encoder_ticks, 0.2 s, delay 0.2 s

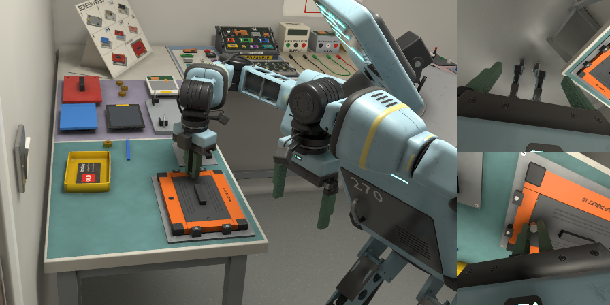R joints -40 94 80 128 96 -95 -149, 374 -399 44, 0 0 -100, -19 98 0, 14. L joints 147 19 -87 100 -64 97 -97, 431 34 192, 0 0 -100, 0 -100 0, 110. Torso joints 338. Base. Camera 1082 621 713, -56 -70 -44, -80 59 8
1587,3115,2957,3504,3136,968,352,14,3726,2265,1058,3185,1321,3146,945,110,338,0,0,2048

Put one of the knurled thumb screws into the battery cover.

1586,3114,2954,3505,3133,971,352,0,3726,2265,1058,3185,1320,3146,945,110,338,0,0,2048
